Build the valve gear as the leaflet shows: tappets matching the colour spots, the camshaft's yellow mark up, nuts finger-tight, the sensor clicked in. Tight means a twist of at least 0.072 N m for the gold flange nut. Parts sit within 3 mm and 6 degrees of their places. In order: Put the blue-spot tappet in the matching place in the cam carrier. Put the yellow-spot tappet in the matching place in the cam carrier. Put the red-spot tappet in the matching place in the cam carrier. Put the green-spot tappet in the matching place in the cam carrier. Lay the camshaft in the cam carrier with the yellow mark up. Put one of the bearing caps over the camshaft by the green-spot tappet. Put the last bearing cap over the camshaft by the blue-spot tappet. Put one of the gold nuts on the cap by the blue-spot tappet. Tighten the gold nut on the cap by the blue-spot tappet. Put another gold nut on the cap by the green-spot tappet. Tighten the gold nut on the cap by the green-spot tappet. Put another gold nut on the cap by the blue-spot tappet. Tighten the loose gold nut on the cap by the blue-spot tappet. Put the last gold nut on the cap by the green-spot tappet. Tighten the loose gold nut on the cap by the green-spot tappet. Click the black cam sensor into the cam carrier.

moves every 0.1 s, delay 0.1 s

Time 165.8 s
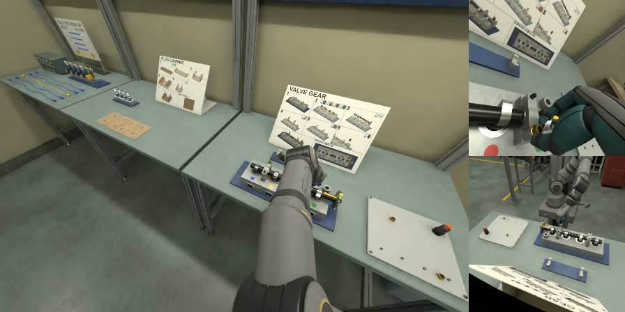C545 R563626331500600500589500545008t511524604i515552606m505538553e511565248

R500503500500430500500t501499500i499503500m500498506
R501505500500435500500i499501500m500500505
R501504500500440500500m500501504
R502503501500441500500m500500502
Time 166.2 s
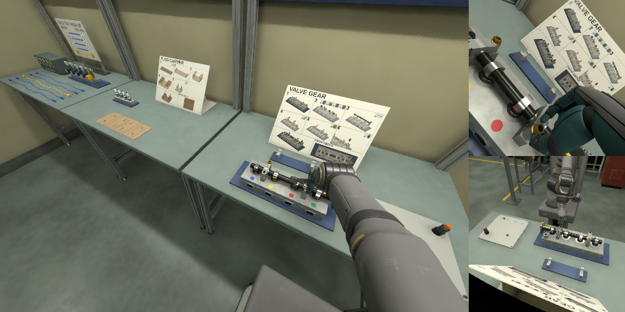C545 R562627331500600500533500594011t512522604i513556606m505536560e534554235

R502500501500440500500m500500502
R502499502501437500500
R501498501501432501500
R501498501501428501500
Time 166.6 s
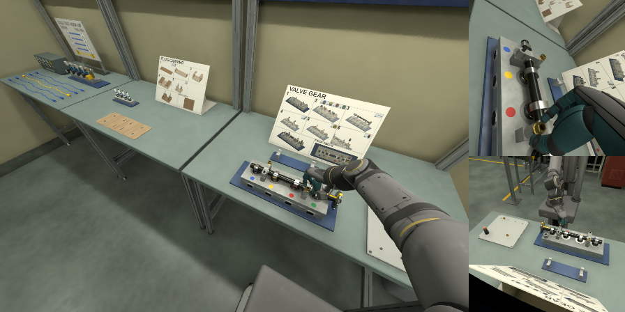C545 R562628331501600498468502595011t512522604i513556606m506536562e546552238

R501498501501425501500
R502498500501432501500t500505500i500495500
R502499500501449501500
R502499499500469501500t500505500i500494500
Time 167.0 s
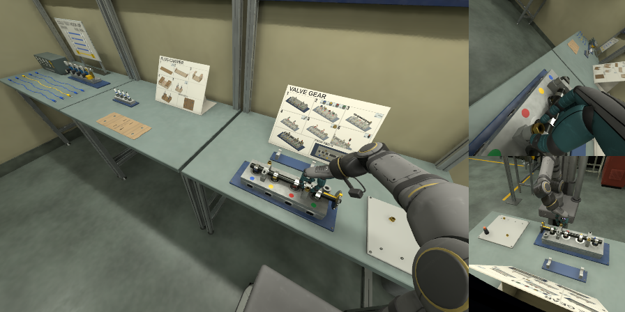C545 R562628332501600500414501552010t512523604i513555606m506536562e558556252

R502499499t500505500i500494500
Ri500499500
Rt501501500i501495499
Rt501506498i502490497m500500499
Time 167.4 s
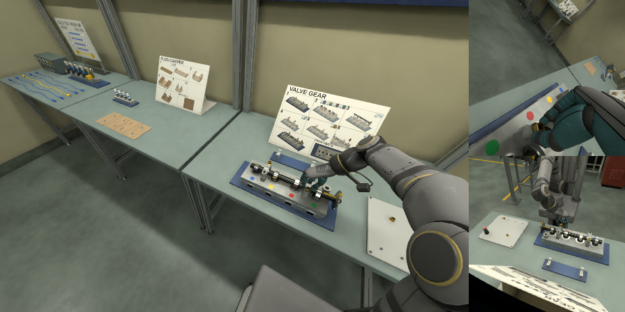C545 R562627331500600500404500527004t512528605i513552606m506536562e562558257

Rt502511496i503485494m500500497
R501500500500502500500t502513495i503483493
R501500500500519500500i502485494m500500497
R501499500500541500500m500500497
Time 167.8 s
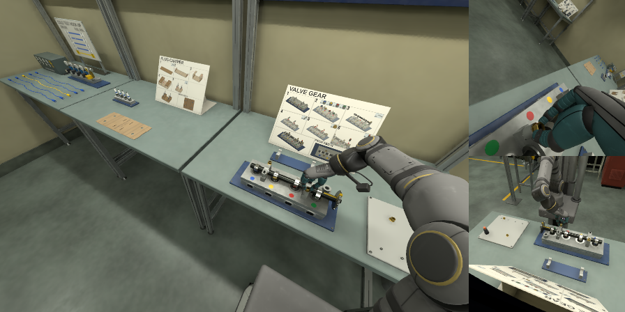C545 R562628331500600500404500528002t513529604i514550606m506537560e563558257

R501499499500561500500
R501499499500570500500t501512496m500500497
R501499499500574500500
R501499499500574500500
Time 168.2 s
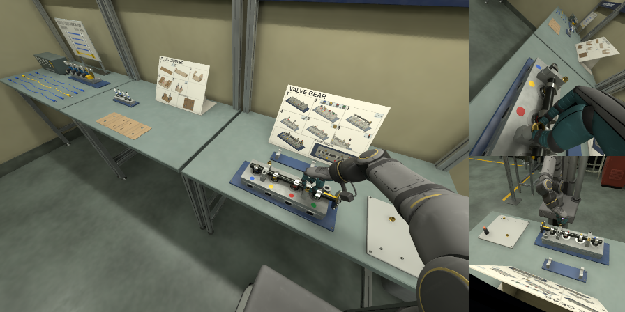C545 R562628331500600499439501579002t513529604i513549605m506537556e554554247

R501499499501571499500m500500498e461498467
R501498500501566499500e457502479
R501498500501563499500e448506493
R500498500501563499500m500501498
